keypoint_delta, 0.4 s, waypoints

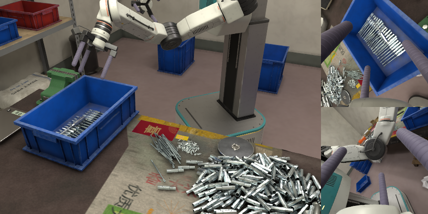R -58 432 1609, 26 7 -96, -96 -11 -27, 116. L -287 496 1053, -37 73 -58, -53 34 77, 116. Camera 1378, -1 53 85, 100 2 0

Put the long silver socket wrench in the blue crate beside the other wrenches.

done
